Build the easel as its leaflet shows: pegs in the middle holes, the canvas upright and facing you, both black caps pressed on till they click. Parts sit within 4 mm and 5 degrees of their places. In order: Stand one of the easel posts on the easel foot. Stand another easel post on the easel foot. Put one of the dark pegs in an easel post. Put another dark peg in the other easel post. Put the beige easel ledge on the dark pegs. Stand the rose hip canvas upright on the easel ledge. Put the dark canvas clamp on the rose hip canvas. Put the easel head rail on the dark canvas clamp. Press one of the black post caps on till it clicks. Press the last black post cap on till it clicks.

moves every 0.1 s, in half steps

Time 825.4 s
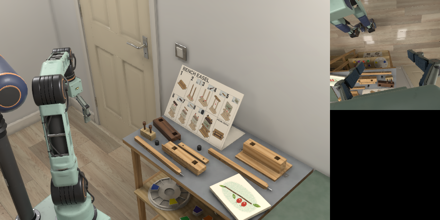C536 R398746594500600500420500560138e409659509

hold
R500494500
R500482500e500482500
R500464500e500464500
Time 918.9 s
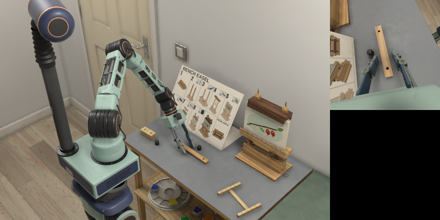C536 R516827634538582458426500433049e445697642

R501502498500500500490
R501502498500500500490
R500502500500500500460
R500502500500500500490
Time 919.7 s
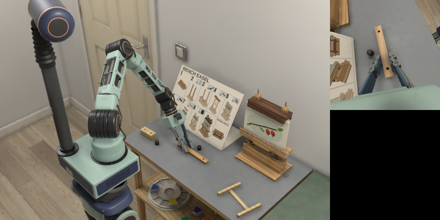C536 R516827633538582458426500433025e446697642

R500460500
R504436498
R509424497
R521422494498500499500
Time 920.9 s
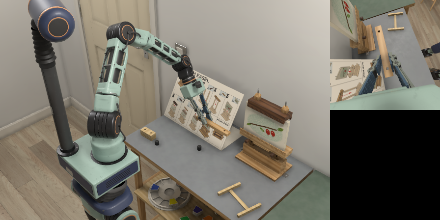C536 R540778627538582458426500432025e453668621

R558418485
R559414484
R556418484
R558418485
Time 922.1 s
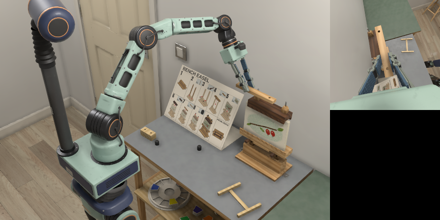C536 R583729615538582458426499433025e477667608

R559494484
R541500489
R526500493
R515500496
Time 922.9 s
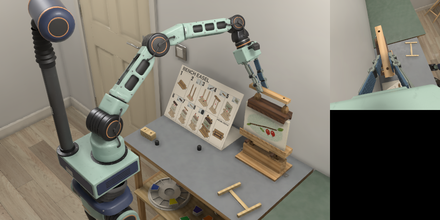C536 R594728612539582458426500433025e487674607

hold
hold
hold
R514502512
R526508522
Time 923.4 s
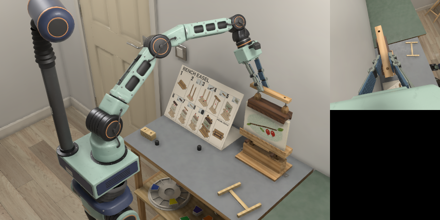C536 R596728613539582458426500433025e488676607

R521514519
R511514509500500500500
R502510501
R500512500
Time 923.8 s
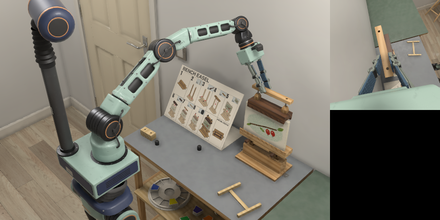C536 R598732615538582458426500433025e492681608

hold
R500502500
hold
hold
R500512500
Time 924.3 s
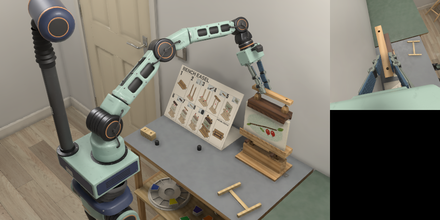C536 R598732615538582458426500433025e492681608

R500524500
R500526500
R500518500
R500510500
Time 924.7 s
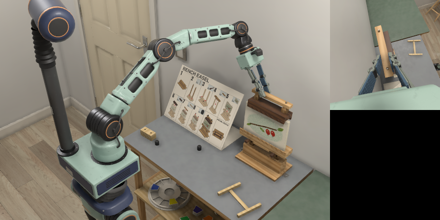C536 R598737615538582458426500433025e492681609

R499502502502500501500
hold
hold
R500502500502500501521
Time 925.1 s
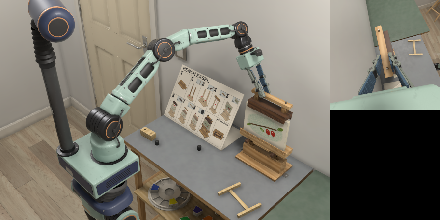C536 R598737615538582458426500433025e492681609

hold
hold
hold
hold
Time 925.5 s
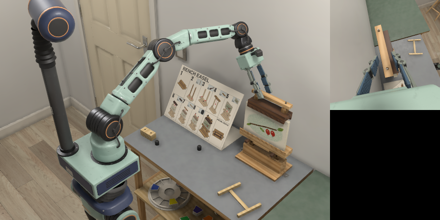C536 R598737615538583458426500433046e492681609

hold
R496488507
R483464518
R467446531500502500500
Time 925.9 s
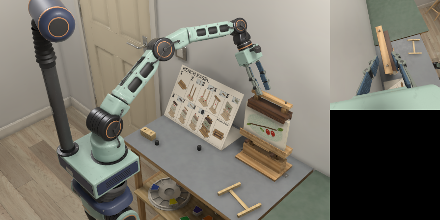C536 R596732618538583458426500433046e491680609

R455440540503504502500
R442458543507504507500
R428486543511506509500
R422524537511506509500e452466511
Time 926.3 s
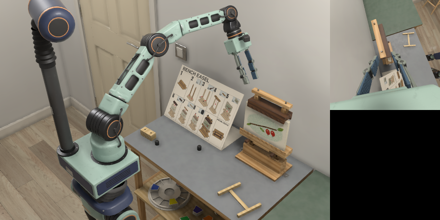C536 R582726627533587462424501436046e485675610

R426554528511506509500e447466511
R436574520509506508500
R442584515507506507500
R445586511507504507500
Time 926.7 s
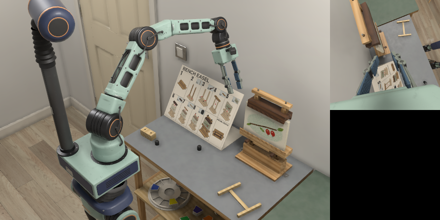C536 R568743632527590467421501439046e475669612

R446584510508504506500
R446586510508504506500
R447590511506504506500
R447590511506504506500
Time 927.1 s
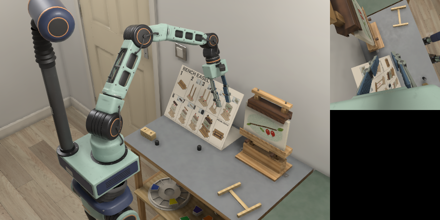C536 R556762634522593471419500441046e470667613

R448588509508504506500
R448586509508502506500e488508514
R447586511507502504500
R446590512506504506500
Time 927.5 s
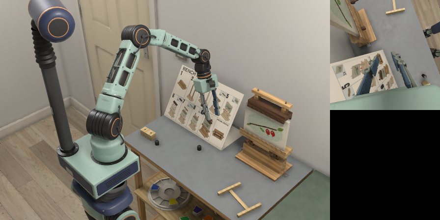C536 R545782636518595475418501443046e468669616

R447588511507504507500
R450586507508504506500
R450584507507504504500
R457576507507504504500
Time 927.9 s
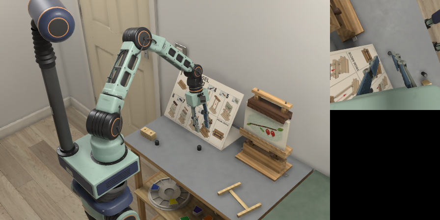C536 R533801638514597479416500446046e468673620

R468566505505502503500
R480550501
R491534499502500501500
R498522496
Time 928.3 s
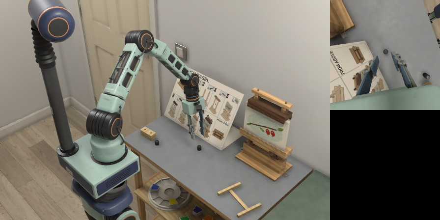C536 R530811638512597481416500446046e470677623

R502514497e503508507
R501508498
hold
R500500500
hold
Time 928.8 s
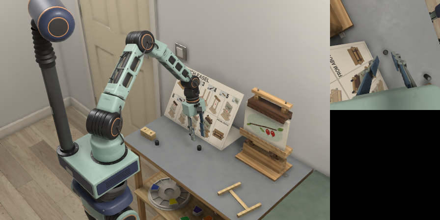C536 R530812638512597481416500446046e470679624

hold
R501520496
R501540491
R504548491
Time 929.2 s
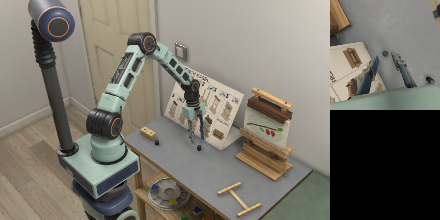C536 R530817637512597481416500446046e472681625

R504546491502500501500
R504540491
R504530493
R502520497
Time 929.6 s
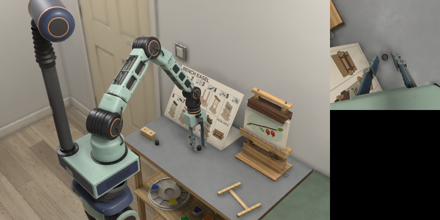C536 R531826635511598481416499446046e476687626

R501510498
R501506498
hold
R500500500
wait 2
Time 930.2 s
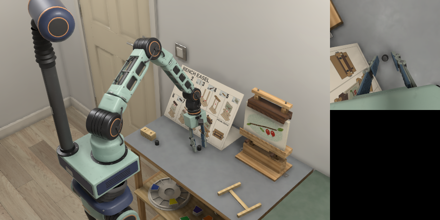C536 R531827635512598481416500446046e477688627

hold
R500500500500500500460
R500500500500500500460
R500500500500500500460
R500500500500500500461
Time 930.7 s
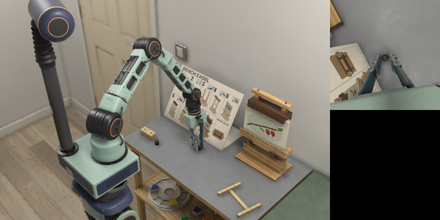C536 R531827635512598482416500446027e477688627

hold
hold
R500484500
R500458500
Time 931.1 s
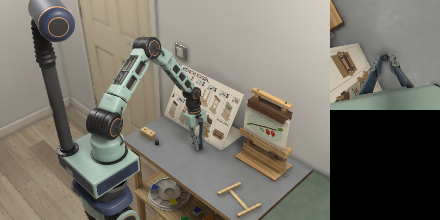C536 R531825635512598482416500446021e477687626

R506434499500498500500
R514420497500492500500e481452475
R525414495499488502500
R536410493497482501500
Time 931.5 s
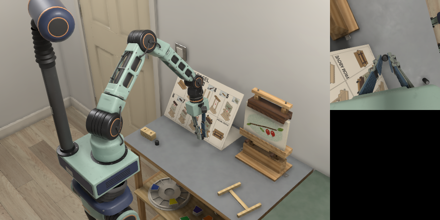C536 R535807634513598483420500440021e473676620

R545406489500478500500
R548406489500476500500
R548404489500476500500
R545408489499478502500
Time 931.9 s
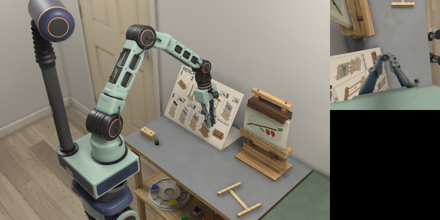C536 R546785632516598486432500427021e473666609

R547406490500476500500e498472463
R547406490498476499500
R547404490498476499500
R548404489500476500500
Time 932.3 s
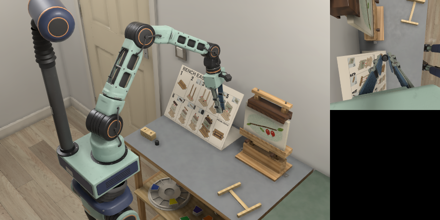C536 R556764629519598488447500415021e473660601

R545410489500478500500
R547410490500478500500
R550408490500476500500
R554408488500474500500
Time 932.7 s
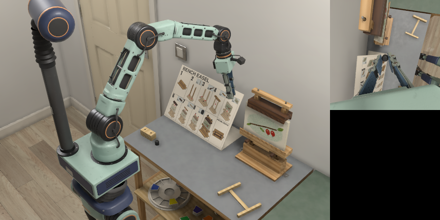C536 R567743627520598492463500407021e476658594

R557416487500476500500
R562424486500476500500
R564444487500478500500
R562472486500482500500
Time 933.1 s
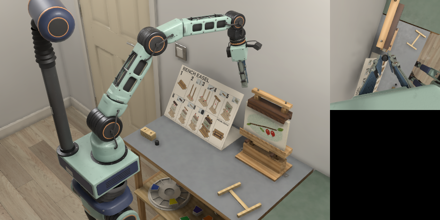C536 R580728624521598495480500402021e484662591

R551492488501486498500
R536500493501492498500
R522500495501496498500
R513502499500498500500
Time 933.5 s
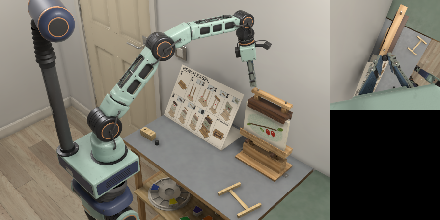C536 R588728622521598497486500401021e492667590

R506502499500498500500
hold
R500498500
hold
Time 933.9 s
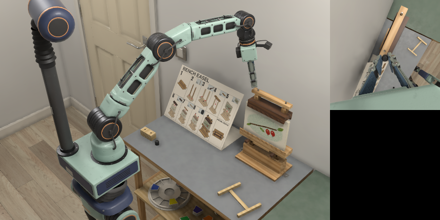C536 R588728622521598497486500401021e492668590

hold
hold
hold
R517506497
R533512493
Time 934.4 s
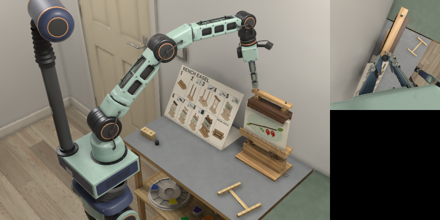C536 R590728621521598497486500401021e494669591

R529516495
R513514499
R501510498
R499510497
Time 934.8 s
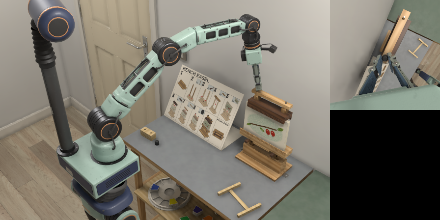C536 R593732621521598497486500401021e497673591

R502506501
hold
hold
hold
